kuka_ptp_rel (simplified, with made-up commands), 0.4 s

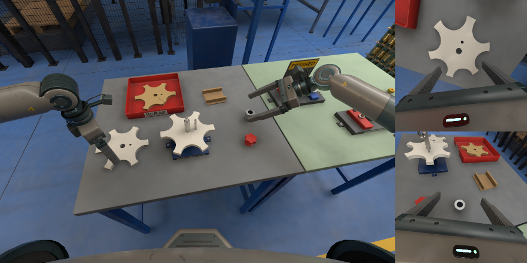R joints 58 57 -63 95 -66 58 -58, 634 -225 937, 13 75 -64, 98 -17 0, 128. L joints 77 66 -87 130 -100 86 15, 452 329 909, 1 -1 -100, -75 -66 0, 128. Torso joints 722. Base. Head 0 53. Camera 129 0 1438, 60 0 -80, 0 -100 0

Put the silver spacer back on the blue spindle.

R: PTP_REL {A1 -0.64, A2 -0.29, A3 -1.01, A4 -0.90, A5 0.36, A6 -1.07, A7 -1.57}
R: GRIP(88.0)
L: PTP_REL {A1 -0.06, A2 -0.01, A3 -0.04, A4 -0.04, A5 -0.07, A6 -0.06, A7 -0.02}
